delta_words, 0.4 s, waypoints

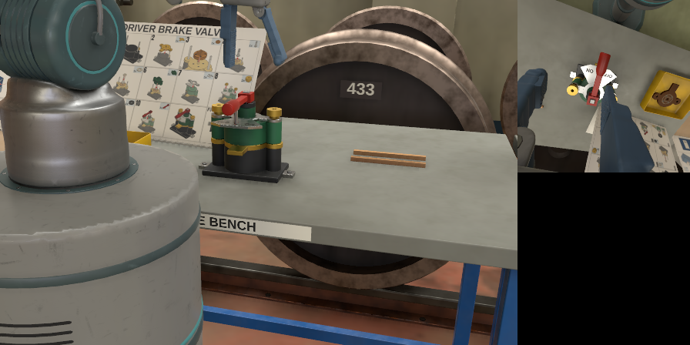R -47 163 1081, -5 100 2, -96 -6 27, 81. Camera 1251, 0 33 94, 100 -1 0

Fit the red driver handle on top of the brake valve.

R left 5 up 24 near 13 tipaway 0 open 9
